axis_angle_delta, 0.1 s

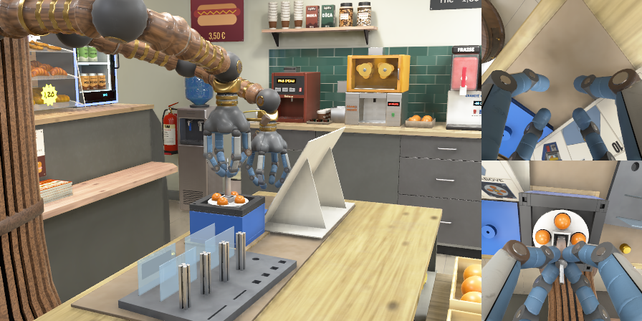R 646 -51 203, 0 -1 -100, -83 -56 0, 12, tips 0 -16 177, 15 0 177, 0 15 177, -16 0 177. L 721 331 88, 0 -1 -100, 27 96 -1, 54, tips 0 36 179, 37 0 179, 0 -37 179, -36 0 179. Base. Camera 890 -1460 493, -14 97 -18, 99 14 -1

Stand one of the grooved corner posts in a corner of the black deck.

right position: 0.0 0.0 0.0; rotation: 0.00 0.00 -1.00 17.3; gripper: 0.0; thumb: 0.0 2.3 -1.5; index: -3.4 0.1 -2.6; middle: -0.1 -3.3 -2.6; ring: 3.4 0.0 -2.5
left position: 0.0 0.0 -0.1; gripper: 5.4; thumb: 0.0 0.1 0.0; index: 0.1 0.0 -0.1; middle: 0.0 0.0 0.0; ring: 0.0 0.0 0.0
base: 0.0 0.0 0.0
